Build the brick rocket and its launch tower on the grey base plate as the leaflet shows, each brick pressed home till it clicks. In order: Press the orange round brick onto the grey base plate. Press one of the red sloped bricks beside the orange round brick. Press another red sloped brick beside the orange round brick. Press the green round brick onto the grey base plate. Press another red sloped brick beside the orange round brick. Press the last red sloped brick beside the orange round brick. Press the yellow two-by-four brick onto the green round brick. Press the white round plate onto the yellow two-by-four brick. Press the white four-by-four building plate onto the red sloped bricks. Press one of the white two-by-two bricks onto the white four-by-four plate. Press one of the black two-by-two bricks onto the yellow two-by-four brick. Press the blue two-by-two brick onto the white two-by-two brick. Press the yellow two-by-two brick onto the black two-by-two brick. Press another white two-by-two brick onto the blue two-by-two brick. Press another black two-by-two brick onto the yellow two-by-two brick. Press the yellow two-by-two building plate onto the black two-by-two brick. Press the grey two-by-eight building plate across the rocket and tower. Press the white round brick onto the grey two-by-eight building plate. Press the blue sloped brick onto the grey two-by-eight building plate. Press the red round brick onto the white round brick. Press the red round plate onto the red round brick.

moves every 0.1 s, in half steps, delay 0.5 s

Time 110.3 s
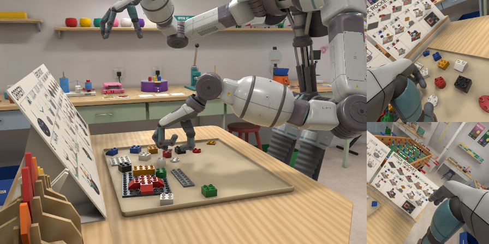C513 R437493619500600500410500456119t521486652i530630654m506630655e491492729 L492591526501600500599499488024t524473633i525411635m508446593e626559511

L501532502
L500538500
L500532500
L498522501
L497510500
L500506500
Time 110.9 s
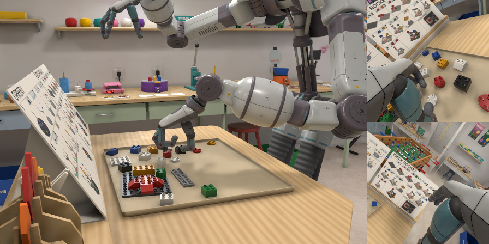C513 R437493619500600500410500456119t521486652i530630654m506630655e491492729 L493594527501600500599499487025t524473633i525411635m508446593e627559511

hold
L500502500t500498500i500501500
Lt500495500i500505500
hold
Li501505500
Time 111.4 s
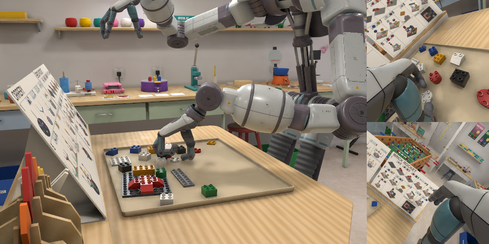C513 R437493619500600500410500456119t521486652i530630654m506630655e491492729 L492600527501600500599499487025t524473633i525411635m508446593e628560512

Lt500498500i501505500
hold
Lt500498500i500504500
Lt500497500i500504500
Lt500499500i500501500
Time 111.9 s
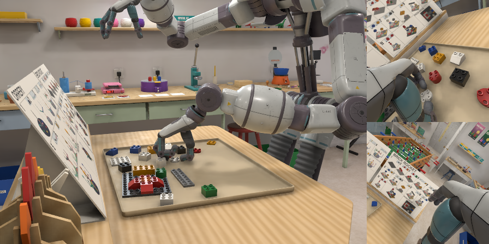C513 R437493619500600500410500456119t521486652i530630654m506630655e491492729 L492600527501600500599499487018t524469633i525415635m508446593e628560512

Lt500498499i500503499m500500498
Lm500500497
Lt500497499i501504499m500500497
Lt500496498i501505498m500500497
Lm500500497
Lt500495498i501506498
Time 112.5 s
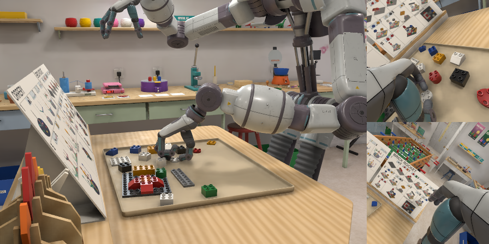C513 R437493619500600500410500456119t521486652i530630654m506630655e491492729 L492600527501600500599499487013t524466633i526420635m508446593e628560512

hold
L500494500t500494498i501507498m500500497
L500484500i501508497m500500496
L499470496t500493497m500500496
L497460487500496500500m500500496
L492458468500492500500m500500496
L488464445500488500500m500499497
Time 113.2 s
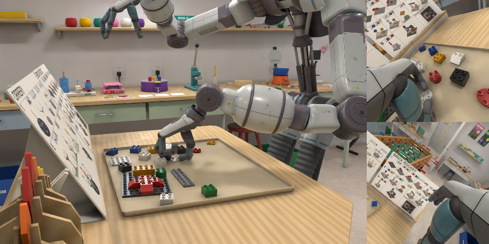C513 R437493619500600500410500456119t521486652i530630654m506630655e491492729 L493600527501600500599499487013t524466634i526420635m508446587e628560512

L483474426500482500500
L480482413502478499500
L479488408500478500500
L480492413499478498500m500500499
L481494423497480500500
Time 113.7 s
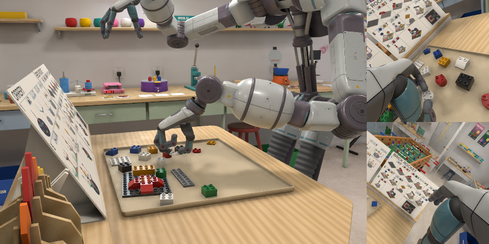C513 R437493619500600500410500456119t521486652i530630654m506630655e491492729 L491591522500600500600500490012t524466634i526421636m508445580e626558509

L483496431498482501500t501491497i502509496
L486502442498486501500t501490496i502511495
L490508454500488500500i502510495
L493514469500492500500t500493497i501508497
L496520483i501507497
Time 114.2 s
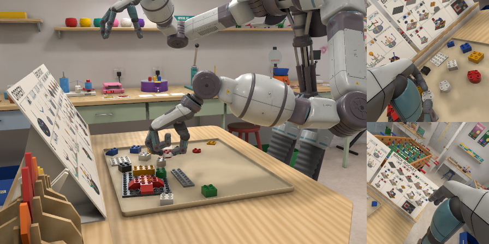C513 R437493619500600500410500456119t521486652i530630654m506630655e491492729 L487588501501600501600499508013t524466634i526421636m508445579e621555505

L499516493
L500508497
hold
hold
L500502497513498503500
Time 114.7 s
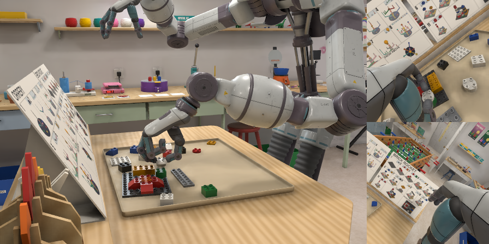C513 R437493619500600500410500456119t521486652i530630654m506630655e491492729 L484589489501600501598499519013t524466634i526421636m508445579e619554505

L501502494528498506500
L501502492536500506500
L500502490536500506500
L499502493524500504500
hold
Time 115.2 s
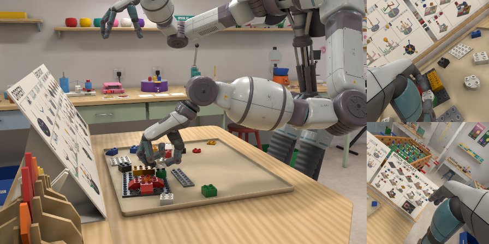C513 R437493619500600500410500456119t521486652i530630654m506630655e491492729 L484591488501600501598499519013t524466634i526421636m508445579e619554505

L501502502t501492497i502509496
L501504502t500493497i501507497
L500506500t501493497
hold
L500504500
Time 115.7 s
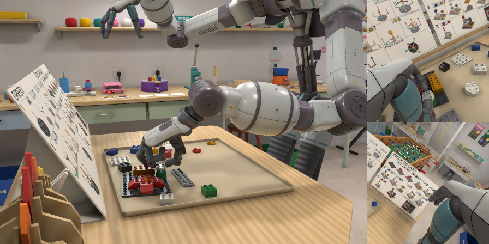C513 R437493619500600500410500456119t521486652i530630654m506630655e491492729 L484591487496597526598499519013t524466634i526421636m508445579e619554504

hold
L500504500
L500506500t500492497i501509496
L500512500t501490496i502510495
L500518500t501489496i502511495
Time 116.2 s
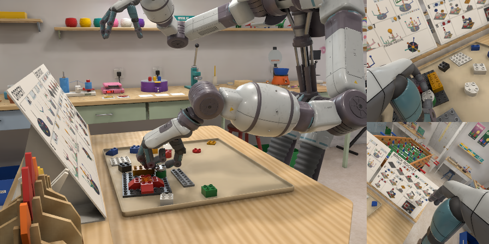C513 R437493619500600500410500456119t521486652i530630654m506630655e491492729 L484592488496597526598499519013t524466634i526421636m508445579e619554505

L500522500t501487495i502513494
L500524500t501486494i503514494
Lt501485494
L501522502
hold
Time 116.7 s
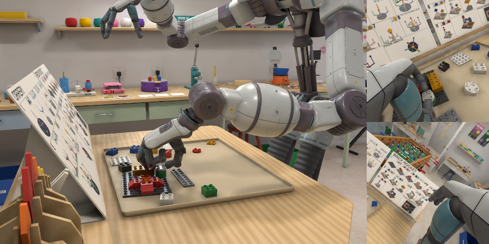C513 R437493619500600500410500456119t521486652i530630654m506630655e491492729 L484593487496597526598499519013t524466634i526421635m508445579e619554505

hold
hold
L501510502
L503500500500500500500t500489496i501511496
Lt500496499i500504499
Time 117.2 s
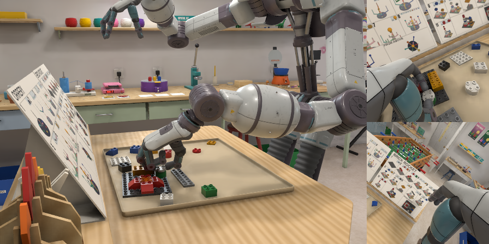C513 R438494619500600500410500456119t521486652i530630654m506630655e491492729 L484593487495597526598499520013t526466633i527421635m508445579e619554505

L500500500t500501500i500500499
Li500499500
Lt500502500
Li500498500m500500501
Lt500504500i499493500m500501507
Li499493500m500500507
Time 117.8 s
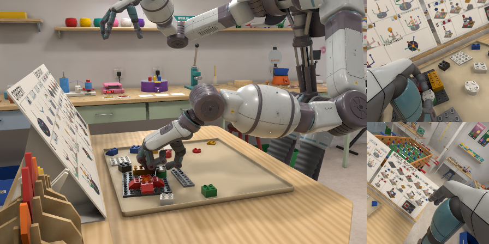C513 R437494619500600500410500456119t521486652i530630654m506630655e491492729 L484593487496597526598499520013t525466634i527421635m508445579e619555505

Lt499502499m500500507
Li499498500m500500507
L500498500t499501500i499498500m500501506
L500488500t500504500i499495500m500500504
L498474501500502500500t499508505i498492504
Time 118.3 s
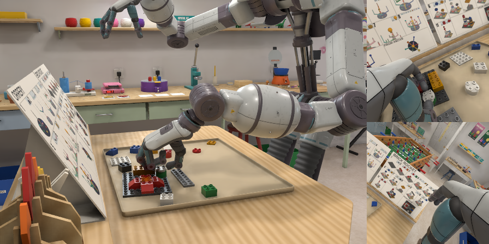C513 R437493619500600500410500456119t521486652i530630654m506630655e491491729 L484593487495597526598499520019t525470634i526416635m508446583e619555505

L490462510497508500500t495510510i497491509m500500501
L478458523494520499500t497508511i497493511
L457470546489538499500t497503506i499496507
L440486562486552499500t500501503
L430502573484560500500
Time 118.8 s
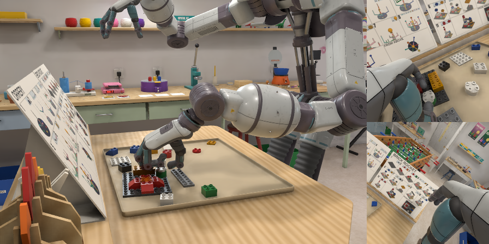C513 R437493619500600500410500456119t521486652i530630654m506630655e491492729 L484591487495597526598499520026t524474633i525410635m508446592e619554504

L429508574484562503500t502501501
L435518572484560506500
L441526564487556506500
L450530556489548506500
L456526547491540508500
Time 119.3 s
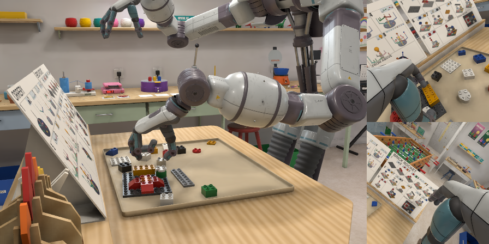C513 R437493619500600500410500456119t521486652i530630654m506630655e491491729 L474585497502598518600499491039t520483645i522400647m508446593e604548501

L465522539492532506500
L472516528494526505500
L484510516497516503500
L495504507
hold
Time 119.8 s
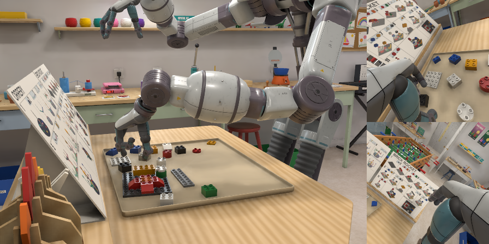C513 R437493619500600500410500456119t521486652i530630654m506630655e491491729 L459590512503600504584499445040t522483646i522400647m508446593e585543505

hold
hold
L500514500
L497526500
L500528500
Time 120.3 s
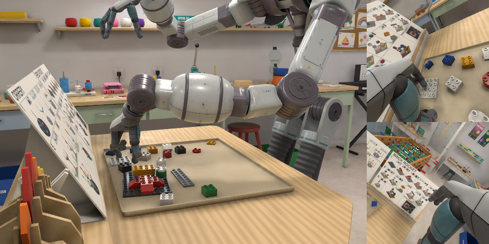C513 R437493619500600500410500456119t521486652i530630654m506630655e491492729 L454593517501600500574499433040t522483646i522400647m508446593e580542507

L500520500
L502524499i499498501
L500524500i499497501
L497524503
L494524508i499496502
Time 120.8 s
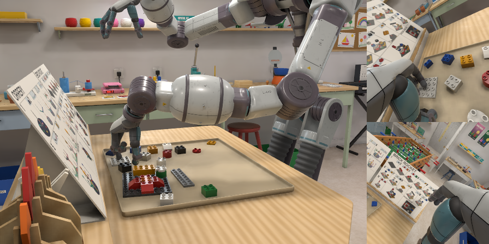C513 R437493619500600500410500456119t521486652i530630654m506630655e491491729 L454596517500600501574500433039t522483646i523402647m508446593e580542508

L490522510i499494502
L492522512
L493520511i498489503
L496516508i498487503
L497508505496500495500i498485503
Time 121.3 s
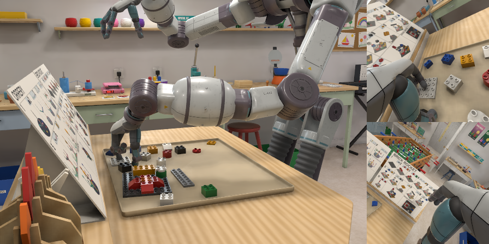C513 R438493619500600500410500456119t521486652i530630654m506630655e491492729 L454596518498600502574503433038t522484646i522404646m508446593e580543509

L498500504i498485502
L495488507496510495500i498489501
L490476510497522497500
L480470519499540498500i500501500
L476476525499554498500i501507499
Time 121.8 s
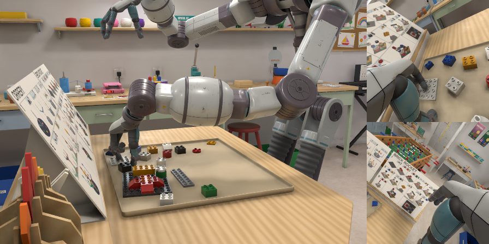C513 R438494619500600500410500456119t521486652i530630654m506630655e491492729 L452596519498600502575502433038t522484646i522405647m508446593e579543509

L474482529499560498500i501508499
L476486525499556498500i501506499
L484492516500536497500
hold
hold
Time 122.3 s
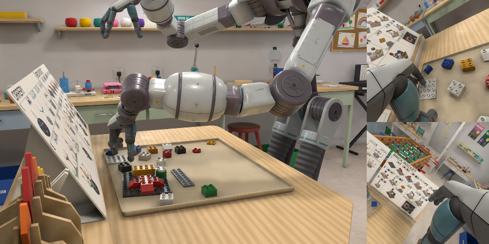C513 R437493619500600500410500456119t521486652i530630654m506630655e491491729 L450592522500600501560501420044t522483646i521393648m508446593e569536510

L504502499500500500500
hold
hold
hold
L498502501
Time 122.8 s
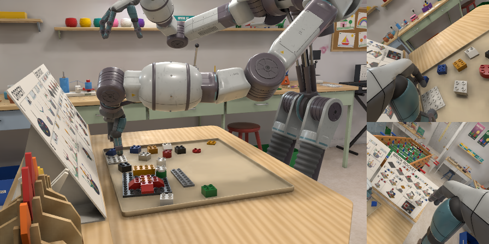C513 R437493619500600500410500456119t521486652i530630654m506630655e491492729 L446589526501600501532501405040t522483646i522400647m508446593e557528513

L498504501
hold
hold
hold
L505508493500482500500
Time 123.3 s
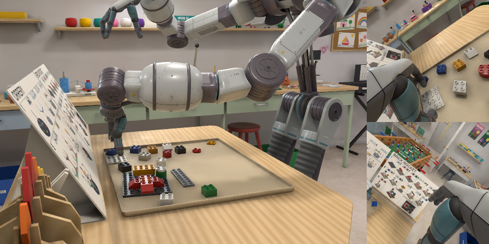C513 R437493619500600500410500456119t521486652i530630654m506630655e491491729 L446589526500600501532501405040t522483646i522400647m508446593e558528513

L511512488500464500500
L516516482500452500500
L515512480500448500500
L518514480500448500500
L517516483500452500500
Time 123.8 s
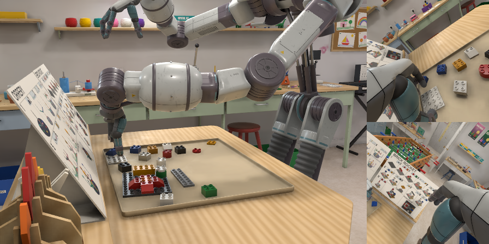C513 R437493619500600500410500456119t521486652i530630654m506630655e491491729 L446589526500600501532501405040t522483646i522400647m508446593e559529513

L510510490500468503500
hold
hold
hold
hold
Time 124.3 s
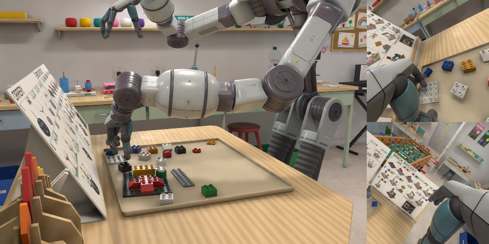C513 R437493619500600500410500456119t521486652i530630654m506630655e491492729 L450593522501600501568499427040t522483646i522400647m508446593e574540509

L501516502
L501528502
L501530502
L502522499
L502524499
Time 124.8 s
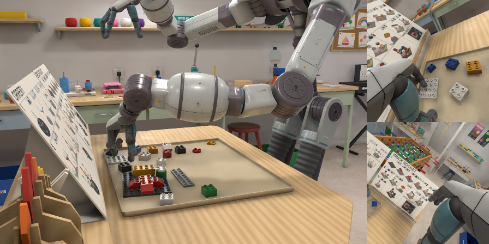C513 R437493619500600500410500456119t521486652i530630654m506630655e491492729 L450594521500600501575500434040t522483646i522400647m508446593e577541509

L503526497i500498502
L507526496
L512526493
L516526492496500493500i500498502
L516524492
